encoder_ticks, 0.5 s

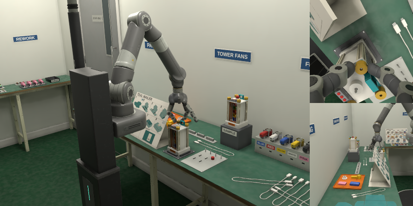R joints -26 29 -22 123 11 36 16, 500 57 197, 0 0 -100, 81 -59 0, 20, tips 0 -23 176, 30 104 172, 0 21 178, -30 105 172. Torso joints 866. Base. Camera -709 -1259 881, 59 75 -31, 78 -63 -4
1748,2383,1802,3445,2174,2457,2234,20,0,-23,176,30,104,172,0,21,178,-30,105,172,866,0,0,2048

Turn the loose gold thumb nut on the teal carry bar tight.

1875,2367,1946,3442,2041,2446,1815,24,0,-25,176,30,118,163,0,22,178,-30,119,162,866,0,0,2048
